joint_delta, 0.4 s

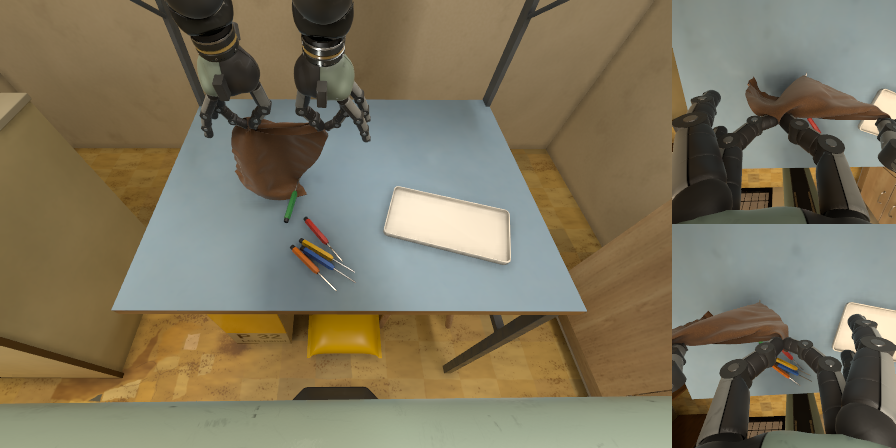R joints 129 1 -122 84 -60 29 -93, 603 16 221, 22 2 -98, -5 -100 -3, 0, tips 0 -9 146, 23 78 145, 0 5 146, -23 78 145. L joints 128 26 -122 94 -67 24 -116, 611 155 221, 19 -5 -98, -5 -100 4, 0, tips 0 3 144, 23 -77 145, 0 -13 145, -23 -77 145. Torso joints 682. Base. Camera 128 0 577, 57 -1 -82, -1 -100 0

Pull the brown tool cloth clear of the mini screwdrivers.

R490456501448497516498500t500529482i500500500m500462472r500501500 L504525485493499501465500t500476485i500500500m500535479r500500500 B500500500
